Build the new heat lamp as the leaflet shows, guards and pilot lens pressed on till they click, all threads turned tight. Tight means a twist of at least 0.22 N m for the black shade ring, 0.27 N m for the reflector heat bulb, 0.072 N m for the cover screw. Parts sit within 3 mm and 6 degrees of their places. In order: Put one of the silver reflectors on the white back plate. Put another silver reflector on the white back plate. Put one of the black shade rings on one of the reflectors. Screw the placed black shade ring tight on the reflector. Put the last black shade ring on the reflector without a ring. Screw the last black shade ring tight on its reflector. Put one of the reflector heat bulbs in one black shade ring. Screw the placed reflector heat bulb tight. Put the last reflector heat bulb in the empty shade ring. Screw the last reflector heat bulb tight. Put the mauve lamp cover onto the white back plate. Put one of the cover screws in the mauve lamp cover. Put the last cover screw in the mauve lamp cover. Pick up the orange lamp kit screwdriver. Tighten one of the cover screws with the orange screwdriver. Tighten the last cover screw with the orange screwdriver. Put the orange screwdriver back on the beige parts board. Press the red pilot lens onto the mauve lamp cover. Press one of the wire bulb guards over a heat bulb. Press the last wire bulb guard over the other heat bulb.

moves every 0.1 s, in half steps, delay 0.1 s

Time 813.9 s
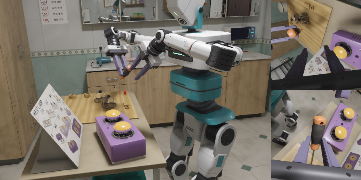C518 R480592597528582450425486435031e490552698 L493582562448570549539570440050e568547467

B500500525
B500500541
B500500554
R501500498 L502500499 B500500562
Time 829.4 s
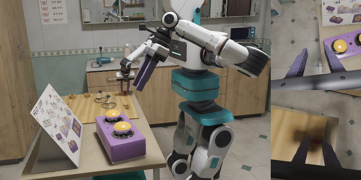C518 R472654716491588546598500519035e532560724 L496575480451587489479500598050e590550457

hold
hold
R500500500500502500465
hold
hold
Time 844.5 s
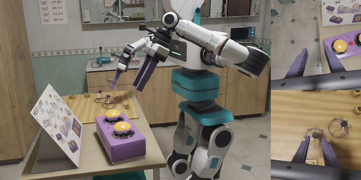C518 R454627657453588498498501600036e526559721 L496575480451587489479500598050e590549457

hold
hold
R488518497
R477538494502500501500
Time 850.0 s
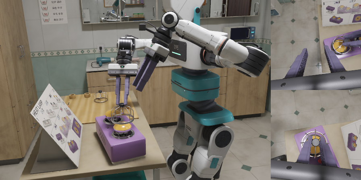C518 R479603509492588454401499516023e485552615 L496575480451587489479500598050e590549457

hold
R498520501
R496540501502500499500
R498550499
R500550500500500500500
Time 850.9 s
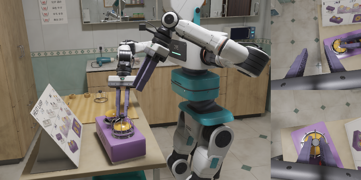C518 R478617509492589454401500516023e484559615 L496575480451587489479500598050e590549457

R500514500
R499516502
R500516500
R500520500
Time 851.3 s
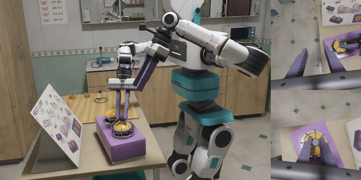C518 R478619509492588454401500516023e484560616 L496575480451586489479500598050e590549457

R500526500
R500532500
R499534502
hold
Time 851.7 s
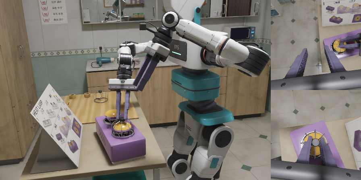C518 R478620510492588453401500517023e484561616 L496575480451586489479501598050e590549457

hold
R500522500
R500512500
R501502498
R501494498
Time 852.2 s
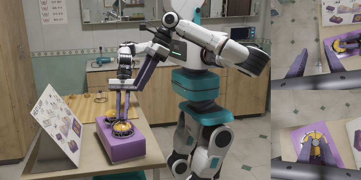C518 R478620510492588453401500517023e484561616 L496575480451586489479500598050e590550457

R501492498
hold
hold
R500500500500500500500
hold
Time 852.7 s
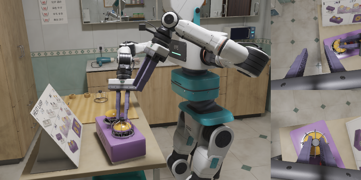C518 R478620510492589455401500517023e484560615 L496575480451587489479500598050e590550457

hold
hold
R500500500
hold
hold
hold
R500500500500500500512
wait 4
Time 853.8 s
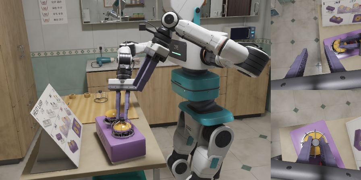C518 R478619509492589455401500517033e484560615 L496575480451587489479500598050e590549457

hold
R500494500
R502470501
R501450511499502502500
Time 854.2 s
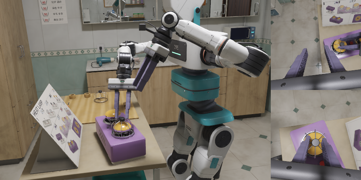C518 R478618510492589455401500517035e484560615 L496575480451587489479500598050e590549457

R497452543498514501500
R490464576498526499500
R487474596500532500500
R485484602501534498500
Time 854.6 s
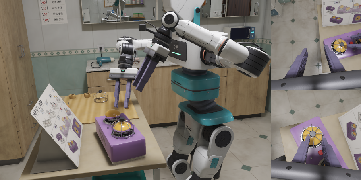C518 R477608524484588456406499533035e480553628 L496575480451587489479500598050e590550457

R483492603501532498500
R478500604502530499500
R476504605502530499500
R476508605502528501500
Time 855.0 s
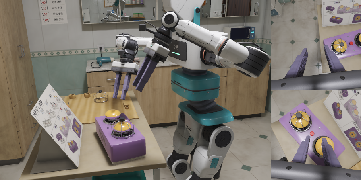C518 R473607544475588460415500552035e477551643 L496575480451587489479500598050e590550457

R474512603502528501500
R474514603501528498500
R474516603501526498500e515502583
R473518602502526499500
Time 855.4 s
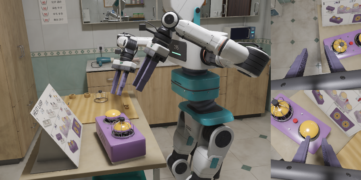C518 R467610570467588466429500570035e479552667 L496575480451587489479500598050e590550457

R471518602502524501500
R473520600502524501500
R473520600500524500500
R471520600501524498500
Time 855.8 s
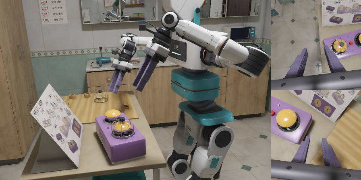C518 R460614592461588473443500582035e486555686 L496575480451587489479500598050e590550457

R471520600502524499500e544506574
R471520600502524501500e548500567
R471520600500524500500
R471520600500524500500
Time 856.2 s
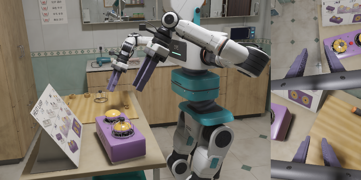C518 R454618615457588480460501591035e497557702 L496575480451587489479500598050e590550457

R471520600502524501500
R471520600502524501500
R471518600500524500500
R471516600500524500500
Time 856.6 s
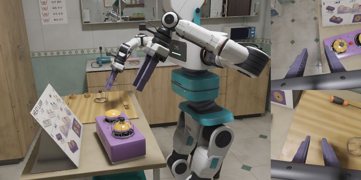C518 R448623637454588489477501597035e510559713 L496575480451587489479500598050e590550457

R471514602500524500500
R473512602500524500500
R473512602502526501500
R473510600502526501500
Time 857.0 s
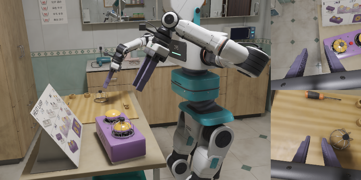C518 R441626660453588497496501600035e521559719 L496575480451586489479500598050e590550457

R474506599500524500500
R478504591500522500500
R482502574502518501500
R487500550502514501500
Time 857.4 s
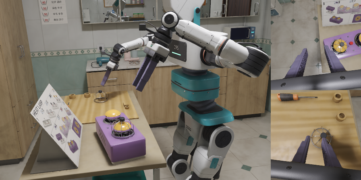C518 R436627679453588505512501599035e527559722 L496575480451587489479500598050e590550457

R493498525
R500500508500502500500
R500500500
hold
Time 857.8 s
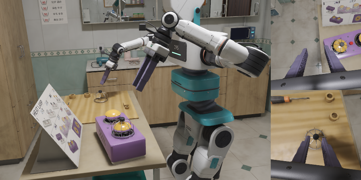C518 R435627683454588507515501599035e527559722 L496575480451587489479500598050e590550457

hold
R500502500
R493520502
R484538504500502500500
R478548504
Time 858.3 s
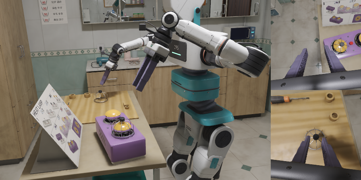C518 R435628683453588507515500599035e527559722 L496575480451586489479500598050e590550457

R476546504
R482538504
R487526503
R491518502
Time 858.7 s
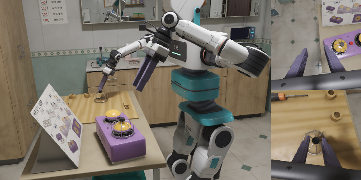C518 R430638684454588507516500599035e522560720 L496575480451587489479500598050e590550457

R492514500
hold
hold
hold
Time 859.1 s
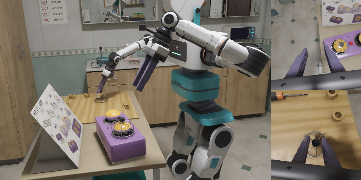C518 R429641684454588507516500599035e520561719 L496575480451587489479500598050e590550457

R499500502500500500466
hold
R500500500
hold
hold
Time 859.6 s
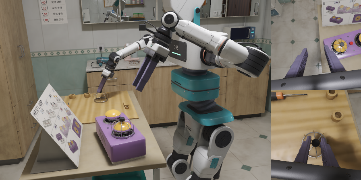C518 R428641684453588507516500599023e520561719 L496575480451587489479500598050e590550457

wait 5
R500502500
hold
hold
R500482500
R501462496
R505456472500496500500
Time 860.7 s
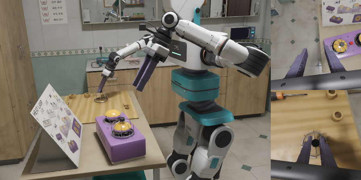C518 R429639684454588507516500599023e521561719 L496575480451587489479500598050e590550457

R513462445502492501500e490492497
R517470420502490501500e477494492
R520474404500488500500e469496485
R523474399498486499500e463498482
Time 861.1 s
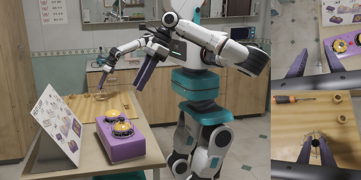C518 R432631670453588505510500600023e517560717 L496575480451587489479500598050e590549457

R523472399498484499500e459494476
R524470397500484500500
R526470397500486500500
R525468399500486500500
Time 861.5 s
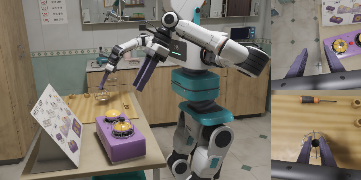C518 R436625650453588500500500600023e510559713 L496575480451587489479500598050e590549457

R525466399500484500500
R525466399501484498500
R525466401498484499500e449482443
R525466401498484499500e453478444
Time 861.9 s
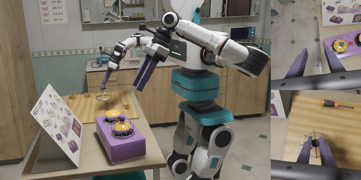C518 R443617625453588494487500599023e495556699 L496575480451587489479500598050e590549457

R527466400500484500500e452478433
R527466400500484500500
R527466400500482500500
R527466400498480499500
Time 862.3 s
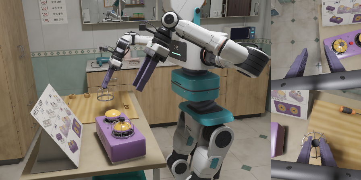C518 R449609603454588488475500597023e485552683 L496575480451587489479500598050e589550457

R527468400498480499500
R527472398498480499500
R528474396500480500500
R530478396500478500500e485480417
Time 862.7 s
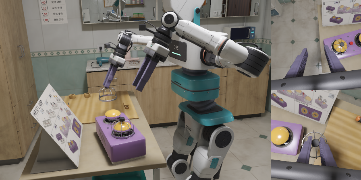C518 R455603580457588482460500592023e479548665 L496575480451587489479500598050e589550457

R530484396498476501500e491486419
R529498398498472501500e494496428
R526508403498472499500
R521516423498476499500
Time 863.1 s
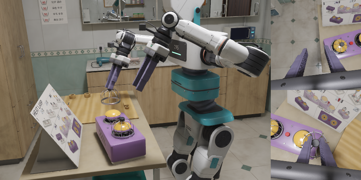C518 R461600560461588475446500584023e477546651 L496575480451587489479500598050e590549457

R514518448498482499500
R507512475498490501500
hold
R500500500500500500500
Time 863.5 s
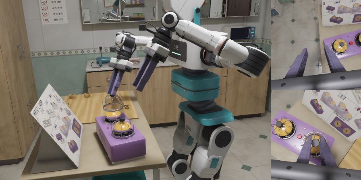C518 R464603547464588469435500576023e477548643 L496575480451587489479500598050e590550457

hold
R500500500
R500504500
R498518501
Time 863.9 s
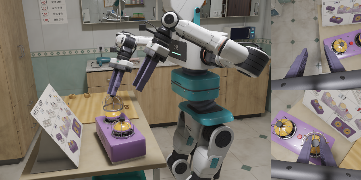C518 R464603547465588469435500576023e477548643 L496575480451587489479500598050e590550457

R495536503
R498546501
R500548500
R500538500
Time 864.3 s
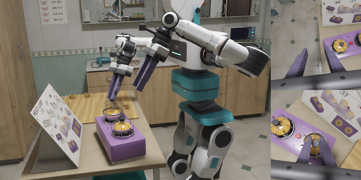C518 R463610548464588469435500576023e477552643 L496575480451587489479500598050e590550457

R500526500
R500516500
R500514500
R500516500
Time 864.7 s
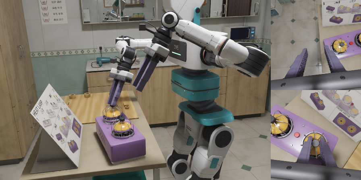C518 R463617548464588469435500576023e477556643 L496575480451587489479500598050e590550457

R500516500
R499516502
R499518502
R499526502
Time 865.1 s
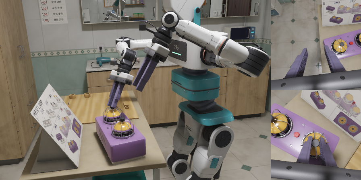C518 R463619547464588468435501576023e477557643 L496575480451586489479500598050e590549457

R501532502
hold
hold
hold
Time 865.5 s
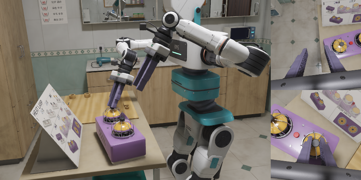C518 R463619547463587468435500576023e477557643 L496575480451586489479500598050e590549457

R499522502
R499512502
R499502502
R499494502
R499492502
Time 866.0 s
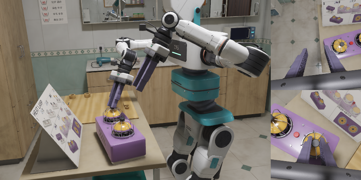C518 R463619547464588468435500576023e477557643 L496576480451587489479500598050e590550457

hold
hold
R502498501500500500500
hold
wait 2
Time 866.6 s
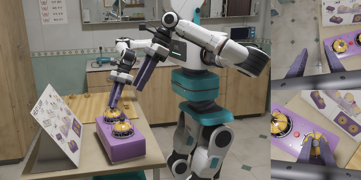C518 R463619547465588469435501576023e477557643 L496575480451587489479500598050e590549457

R500500500
hold
hold
hold
R500500500500500500512
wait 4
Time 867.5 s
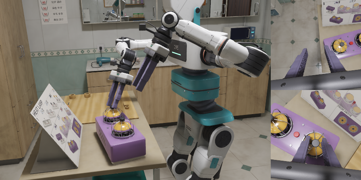C518 R463619547465588469435501576035e477557643 L496575480451587489479500598050e590550457

hold
R500494500
R501468502
R508446508500500500526
R529442533
